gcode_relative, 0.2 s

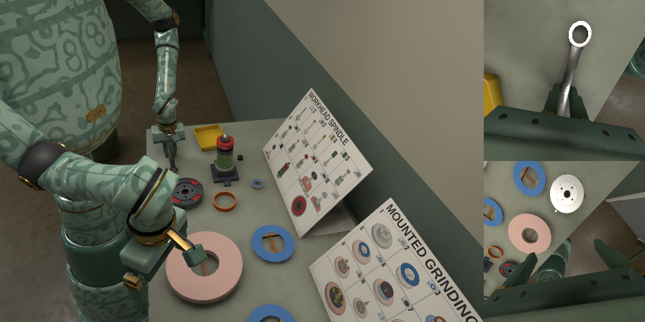R 468 -239 278, 0 0 -100, 0 -100 0, 110. L 124 293 12, -1 1 -100, -78 -62 0, 19. Base. Camera 684 -469 811, -25 70 -67, 92 39 6

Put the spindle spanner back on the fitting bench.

T2 G91 G1 X0.1 Y0.2 Z1.2 A0.1 B0.0 C-0.6 S34.2
